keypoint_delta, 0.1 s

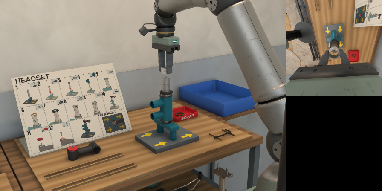R 73 285 1199, 0 100 -1, -52 0 86, 35. Camera 581, -1 30 95, 100 3 0

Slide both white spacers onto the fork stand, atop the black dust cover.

R501511501494500510505499492
